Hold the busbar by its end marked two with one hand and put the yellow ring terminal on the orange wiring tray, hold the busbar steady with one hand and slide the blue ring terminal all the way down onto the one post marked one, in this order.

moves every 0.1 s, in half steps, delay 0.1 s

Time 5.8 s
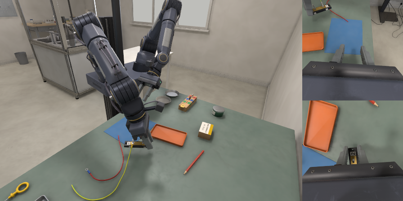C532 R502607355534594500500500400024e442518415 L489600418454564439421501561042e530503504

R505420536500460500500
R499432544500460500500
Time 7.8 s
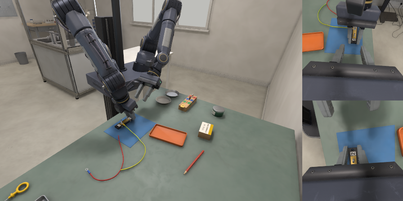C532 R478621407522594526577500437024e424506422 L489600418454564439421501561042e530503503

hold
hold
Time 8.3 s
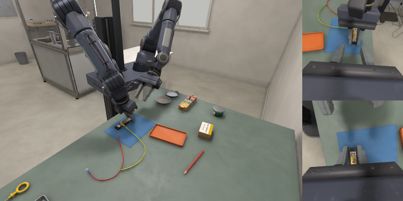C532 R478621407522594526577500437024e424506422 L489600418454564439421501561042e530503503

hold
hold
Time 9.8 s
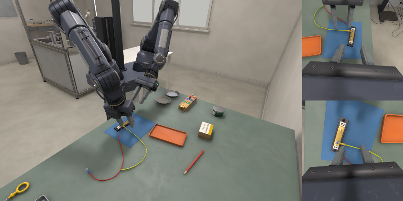C532 R476614382522597512595482475042e421508421 L484602413453565440422501562042e526505499

R492490469480468499500 L484512488503500500500
R492490472480468499500 L484516488
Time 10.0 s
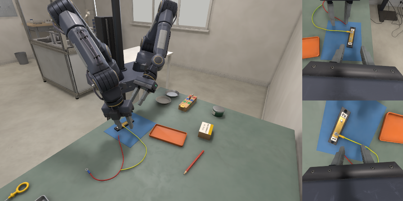C532 R476613379522597509597480485042e421509421 L483602412453566441422500562042e524505498

R494490476480470499500 L486520488
R493490483480468499500 L489520491501500498500
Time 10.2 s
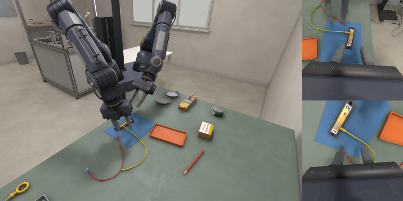C532 R475612376521598503598479501042e419508421 L481605410453566442422500562042e523508495

R494492489482468500500 L491516492
R491494495482470500500 L491514495500502500500
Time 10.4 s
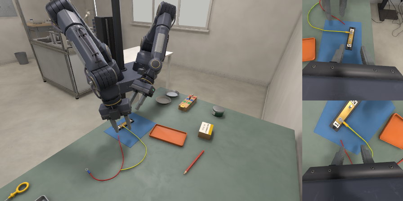C532 R474611374521598499597479514042e418508422 L480607409454567442422500563042e522509493

R493494499480468501500 L493516496
R493494508482468503500 L495512496
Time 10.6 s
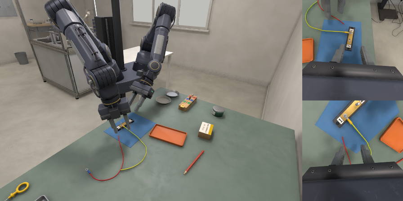C532 R473611374522597494594481527042e417506423 L479609408453567442422500563042e522511492

R494496513483470504500 L496510499
R496496517483472504500e488490511 L497508500
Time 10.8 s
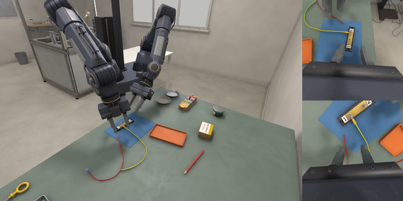C532 R472611375521597491591484539042e417505424 L478610407453567442422500563042e522512491

R497496519485474502500 L497506500e492504493
R497498516487480502500 L500504500e490504494
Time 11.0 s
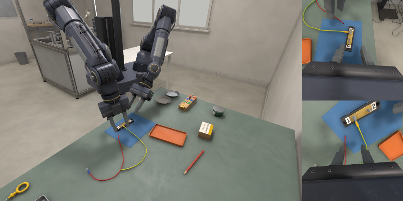C532 R472610376521597487587488548042e415504426 L478611407453567442422500563042e522513490

R498498511493488502500 L499502502e495504496
R501498508 Le500504497
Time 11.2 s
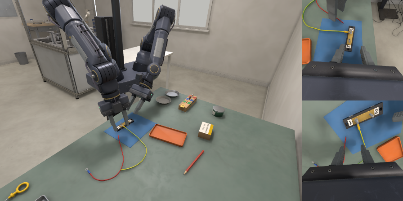C532 R472610377521597485584490553042e415503427 L478612407453567442422500563042e521513490

L500500503
hold
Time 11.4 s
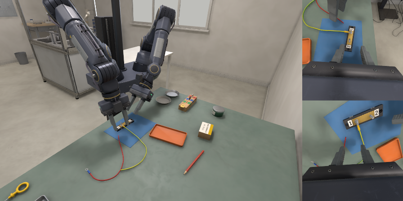C532 R472610378521597486584490553042e415503427 L478612407453567442422500563042e521513490

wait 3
L499496504
hold
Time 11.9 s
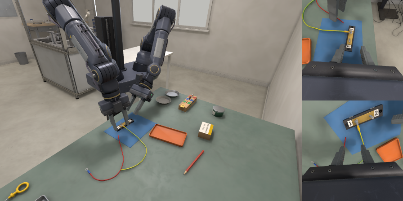C532 R472610378521597486584490553042e415503427 L478612407453567442422500563042e521513490

hold
R500498503497498500476
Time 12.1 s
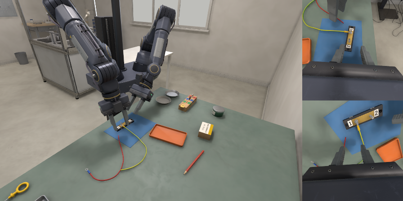C532 R472610378521597486584490553042e415503427 L478612407453567442422500563042e521513490

R499498507497496500500 L500504500500502500500
R498498511494492500500 L501510496500506500500
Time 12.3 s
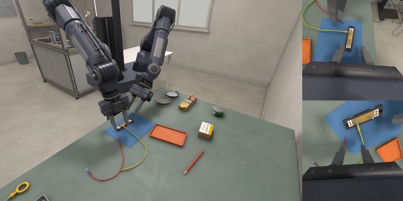C532 R472611378521597485584490554042e415503427 L478612407453567442423500563042e521513490

R500500518490484502500 L502518486500508500500
R500500527488478505500 L501524480500510500500
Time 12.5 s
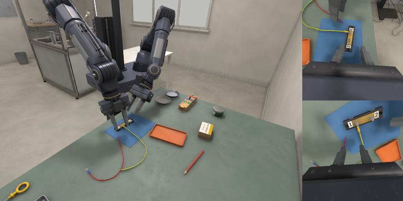C532 R472611379521596484582492557022e415502428 L478613406451567444424500565042e520515488

R500500537488474505500 L500526484500510500500
R500502543489474504500 L499522492
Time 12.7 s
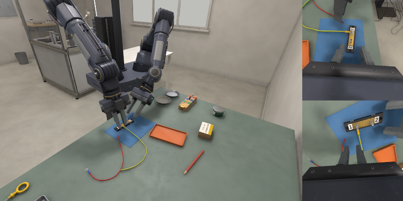C532 R472611382521596481576496564018e415500430 L478616403449567446427500568042e518518485

R501502538493480502500 L498518496
R502502528496486502500 L498514499
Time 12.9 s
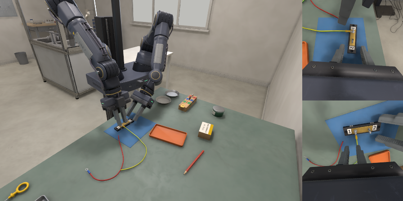C532 R472611385521596480571499570018e415499431 L478618402449567447428500569042e518519485

L499508502
R500498506500498500500
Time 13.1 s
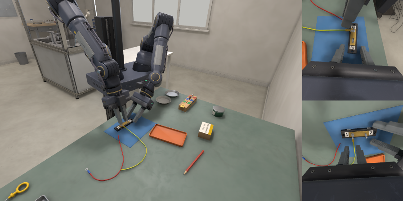C532 R472612389522595479567501575018e415498432 L478620402449567447428500569042e519521484

hold
hold
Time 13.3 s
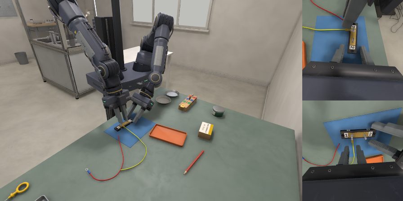C532 R472612389522595480567500575018e415498432 L478620402449567447428500569042e519521484

R500508503 L500498503498500499460
R500520503 L500498503498500499460
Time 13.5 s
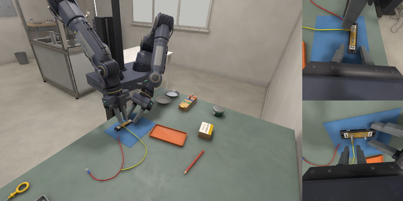C532 R472612389522595480567500575018e415499431 L478620402449567446428500569042e519521484

R502526501502502501500 L500498503500500500460
R503528500
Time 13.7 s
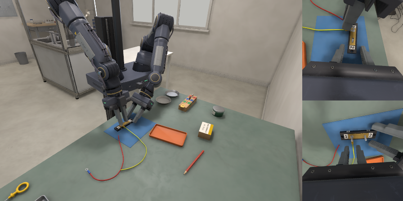C532 R472615389522595480567500574018e417500430 L478620402449567446428500569042e519521484

R503524500
R503518500 L500498503500500500469
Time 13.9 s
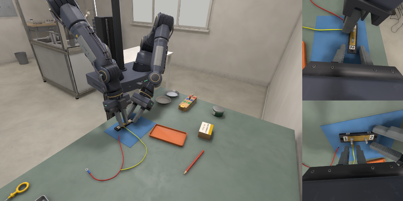C532 R472618388521596480567500574018e418502428 L478620402449567446428500569025e519521484

hold
hold
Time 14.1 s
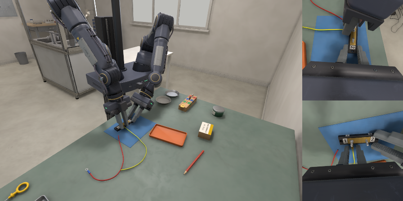C532 R473619388521596480567500574018e419502427 L478620402449567446428500569024e519521484

hold
hold
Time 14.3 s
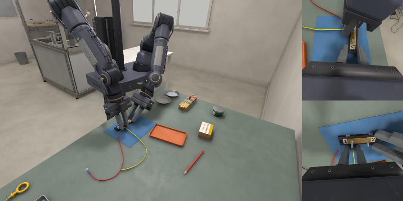C532 R473620388521596480567500574018e419502427 L478620402449567446428500569024e519521484

hold
hold
R500498503500500500482
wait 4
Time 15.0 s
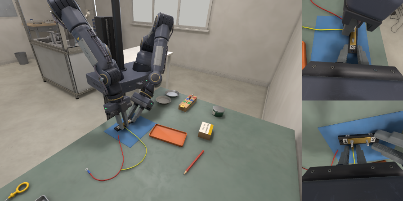C532 R473620388521596480567500574017e419502427 L478620402449567446428500569024e519521484

hold
hold
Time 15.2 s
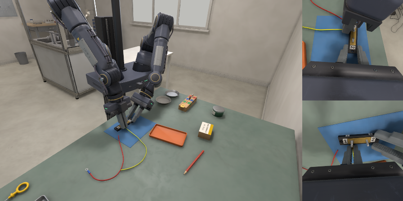C532 R473620388521596480567500574005e419502427 L478620402449567446428500569024e519521484

hold
R500496503
R500490503
R500484503
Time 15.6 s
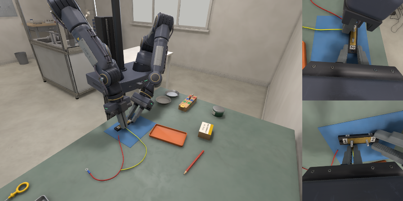C532 R473619388521596480567500574005e419502427 L478620402449567446428500569024e519521484

R500482503
R499482502
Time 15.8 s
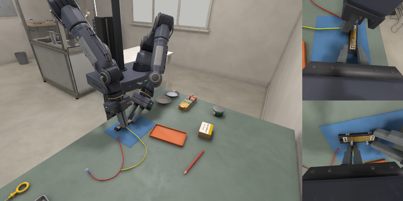C532 R473618388521596480567500574005e418501428 L478620402449567446428500569024e519521484

R500480503
R500482503
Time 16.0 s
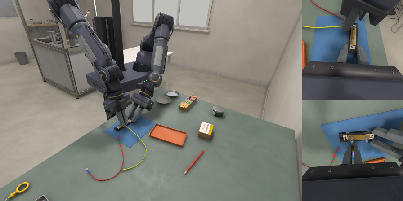C532 R473615388521596480567500574005e417500429 L478620402449567446428500569024e519521484

R500484503
R499488502
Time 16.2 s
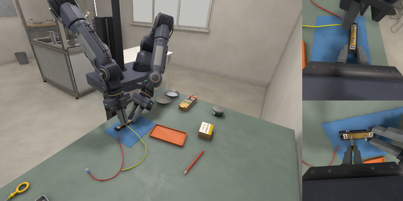C532 R473614388521596480567500574005e417500430 L478620402449567446428500569024e519521484

hold
hold
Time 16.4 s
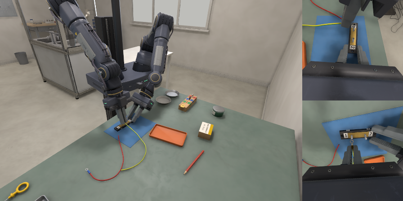C532 R473613388521596480567500574005e416499431 L478620402449567446428500569024e519521484

hold
R508486497
R515470489
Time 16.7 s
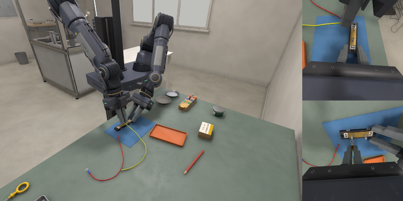C532 R473613388521596480567500574005e416499431 L478620402449567446428500569024e519521484

R527446478500496500500
R540428469498490499500
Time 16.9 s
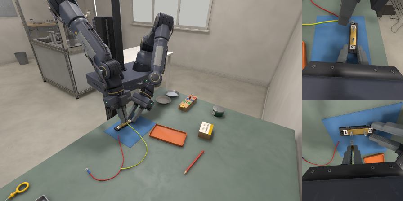C532 R475609386521596481567500574005e416499431 L478620402449567446428500569024e519521484

R551418463500484497500
R561416460500482497500
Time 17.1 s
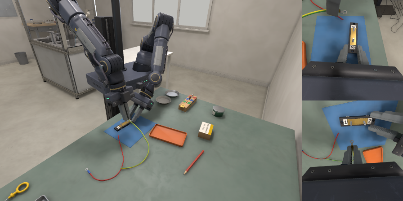C532 R479601382523596481564500577005e416499432 L478620402449567446428500569024e519521484

R570418460500480497500
R577426461498476496500
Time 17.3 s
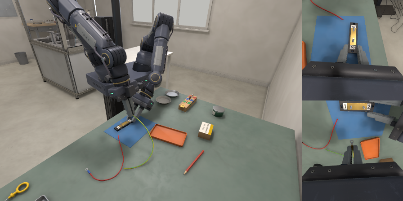C532 R486592377525595483558499582005e418500430 L478620402449567446428500569024e519521484

R585436463497474495500e533534460
R594448465497472495500
